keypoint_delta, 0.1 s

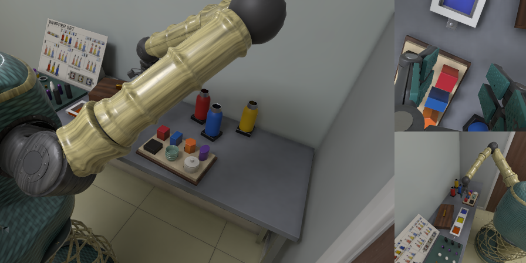R -133 595 881, 0 100 2, 39 -2 92, 65. Base. Camera 765, 7 63 77, 99 -10 0

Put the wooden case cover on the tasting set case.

R472491543503501499496500502 B500500500
